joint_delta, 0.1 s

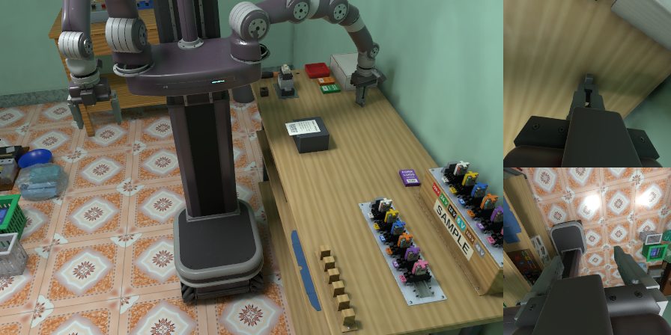R joints 20 -5 30 122 0 34 -20, 305 -278 325, 0 0 -100, 0 -100 0, 94. L joints 108 82 9 52 0 37 88, -100 671 30, -1 0 -100, -27 96 0, 11. Torso joints 842. Base. Camera 1355 3 985, -75 10 -65, 16 99 -3

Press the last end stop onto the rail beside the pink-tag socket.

L500501500499500500500489 B500500500
